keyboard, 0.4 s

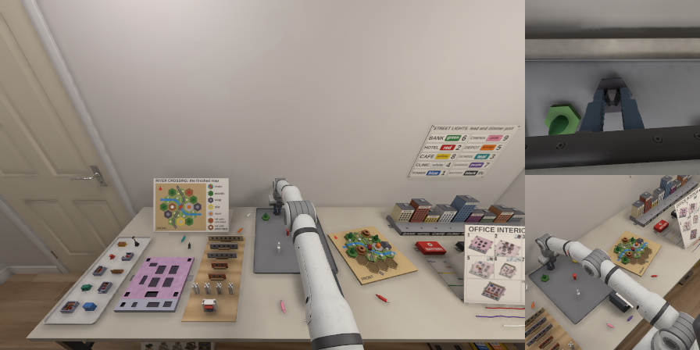R 92 732 837, -2 98 20, 100 0 8, 18. Base. Camera 770, 0 50 87, 100 0 0

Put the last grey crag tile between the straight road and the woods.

> d44 r50 s38 e3 x18
